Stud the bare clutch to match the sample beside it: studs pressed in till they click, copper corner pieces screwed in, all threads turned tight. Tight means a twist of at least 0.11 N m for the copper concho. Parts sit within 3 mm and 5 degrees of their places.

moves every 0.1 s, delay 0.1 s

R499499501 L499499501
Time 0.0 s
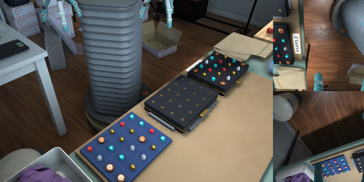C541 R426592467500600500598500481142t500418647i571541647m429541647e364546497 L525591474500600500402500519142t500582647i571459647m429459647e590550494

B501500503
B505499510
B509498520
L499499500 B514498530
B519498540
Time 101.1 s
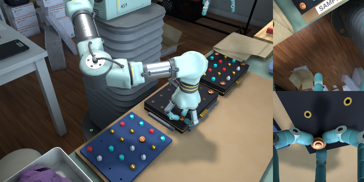C541 R540651384500600500600500495020t500482631i516506632m487513632e470594382 L589591500500600500429500430142t500582647i571459647m429459647e609549565

hold
Ri486501493m506485492
hold
hold
R498499500
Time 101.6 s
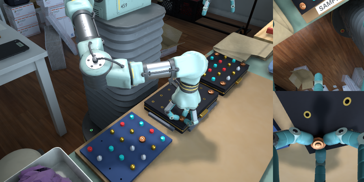C541 R540651384500600500600500495019t500482631i513511632m486512632e470593382 L589591500500600500429500430142t500582647i571459647m429459647e609549565

R498499500t500505497i491497495m506488493
Rt500502499i496499498m503495498
Rt500499500i501500500m501502500
R498499500t500498500i502501500m499503500
R498499500t500497500i503501500m498503500
R498499500t500496500i502501500m497502500
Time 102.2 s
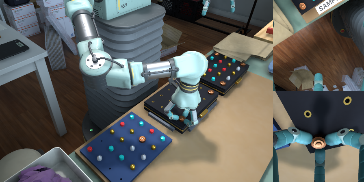C541 R540651384500600500600500495024t500480631i516512632m484513633e470593382 L589591500500600500429500430142t500582647i571459647m429459647e609549565

Rt500498500i502501500
hold
hold
R499492501i501500500m499500500
R498485501500499500500t500499501i502499500m498499500
R490479502500493500500
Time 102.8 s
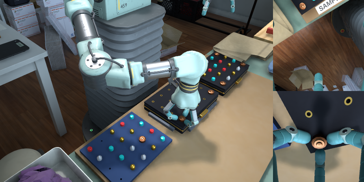C541 R540650384500600500600500495029t500477632i518513632m481514633e469592381 L589591500500600500429500430142t500582647i571459647m429459647e609549565

R479478504500486500500t500502501i500497501m501497500
R467483506500479500500t500502499i498498499m503497498
R459490507500476500500t500502500i499499500m501498499
R454495508500474500500t500502499i497498498m503497498
R453497508500474500500t500500501i500500501m500500501
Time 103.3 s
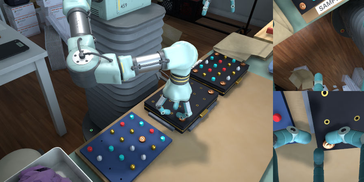C541 R529644386500600500598500520025t500479632i518510632m482510632e459588377 L589591500500600500429500430142t500582647i571459647m429459647e609549565

R453499509500474500500t500501500i497498499m503498499
R453499509501474500500t500500501i501500501m499501501
R453499509501474500500
R453499508501474501500
R456502508500474501500
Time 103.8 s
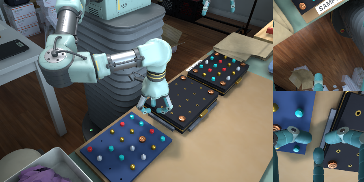C541 R511644390501600500585499553024t500480633i517510632m483510632e442585375 L589591500500600500429500430142t500582647i571459647m429459647e609549565

R459504508500474500500
R465508507500474500500
R470510506500474500500
R477512505500474500500
R483513504500474500500
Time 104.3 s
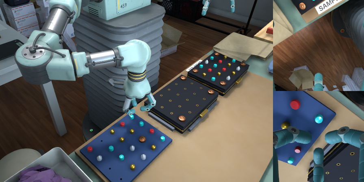C541 R498647393500600500561500579024t500480633i518510632m482510632e429583376 L589591500500600500429500430142t500582647i571459647m429459647e609549565

R488512503500474500500
R492510502500474500500
R495506501500480500500
hold
hold
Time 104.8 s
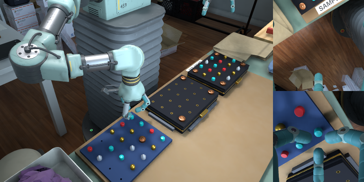C541 R494651394500600500534500594024t500480633i518510632m482510632e427583377 L589591500500600500429500430142t500582647i571459647m429459647e609549565

hold
hold
hold
R499508501
R499515501
R499519501
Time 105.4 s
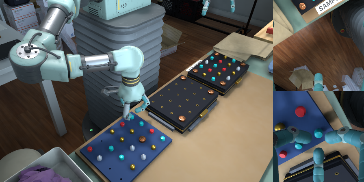C541 R494653394500600500533500594024t500480633i518510632m482510632e427584377 L589591500500600500429500430142t500582647i571459647m429459647e609549565

R499516501
R499512501
R499508501t500504500i496498500m503498500
R500505501t500505500m504498500
R499503500t500505500i496498500m504498500
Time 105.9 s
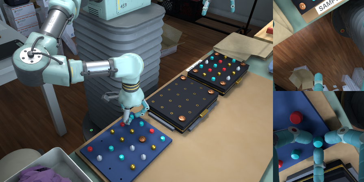C541 R494658394500600500533500594019t500483633i515509633m484509632e427587378 L589591500500600500429500430142t500582647i571459647m429459647e609549565

R500502500t500504500i496498500m504497500
R499501500t500504500i496498500m504497500
Ri496498500m502499500
Rt500500499i499499499m501499499
Rt500501498i496498497m504498497
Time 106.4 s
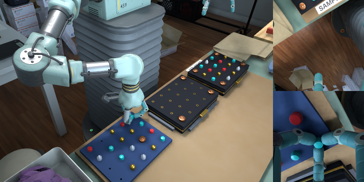C541 R494659394500600500533500594013t500486633i512507633m487508633e427587378 L589591500500600500429500430142t500582647i571459647m429459647e609549565

Rt500504497i494497495m507496495
hold
Ri494497496
Rt500503498i495497497
R499498501i496497498m505497498
R499495501t500502499i496498498m504497498
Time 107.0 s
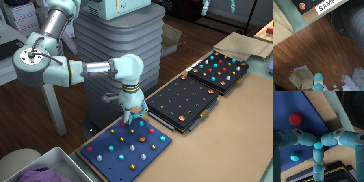C541 R494659394500600500533500594011t500486631i512507631m488507632e427587378 L589591500500600500429500430142t500582647i571459647m429459647e609549565

R499490501i497498498
R500484501t500501500i498499499m503498499
R501475501
R504467503
R517462510t500502499m503498498
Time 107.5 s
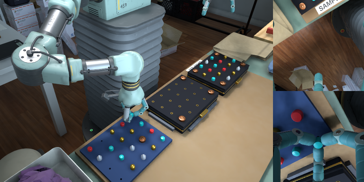C541 R495654394500600500533500594012t500486632i512507632m487507633e427584377 L589591500500600500429500430142t500582647i571459647m429459647e609549565

R533463518
R550472527
R560484532
R565493535
R567497536
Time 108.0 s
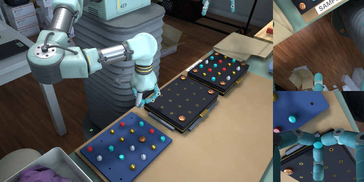C541 R510643401500600500533500594012t500486632i512507632m487507632e448584375 L589591500500600500429500430142t500582647i571459647m429459647e609549565

R567498536
R567498536
R567498536
R566498536
R562499534
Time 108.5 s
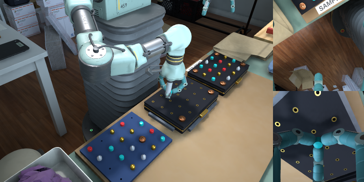C541 R538643414500600500533500594012t500486632i512507632m487507632e479586382 L589591500500600500429500430142t500582647i571459647m429459647e609549565

R558499531
R551499527
R545499524
R537500520
R531501517
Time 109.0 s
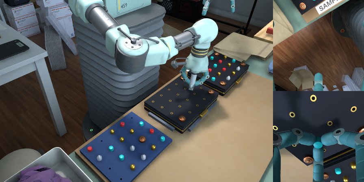C541 R560643425500600500533500594012t500486632i512507632m487507632e499585394 L589591500500600500429500430142t500582647i571459647m429459647e609549565

R523502513
R517503510
R510502506
hold
hold
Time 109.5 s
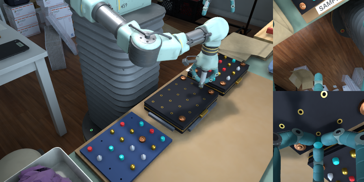C541 R568644429500600500533500594012t500486632i512507632m487507632e505585399 L589591500500600500429500430142t500582647i571459647m429459647e609549565

hold
hold
R499505500t500504497i496497497m505497495
R499512500i495497497m506496495
R499516500m506496495
R498515500i494497497
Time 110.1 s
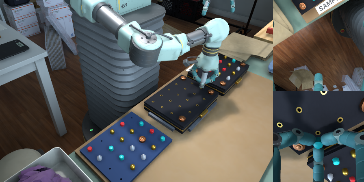C541 R569647429500600500533500594011t500486632i512506632m488507631e505587400 L589591500500600500429500430142t500582647i571459647m429459647e609549565

R498511500t500504498
R498508500
hold
hold
hold
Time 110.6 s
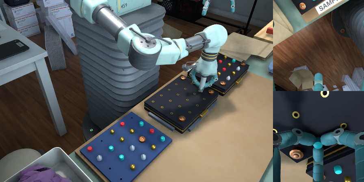C541 R569651429500600500533500594011t500486632i512506632m488507631e504590400 L589591500500600500429500430142t500582647i571459647m429459647e609549565

hold
Rt500503498i496498497m504497497
Rt500501499i499499499m502499499
Rt500499500i501500500m499500500
Rt500498500i502501500m498501500
Rt500498500i502501500m498501500
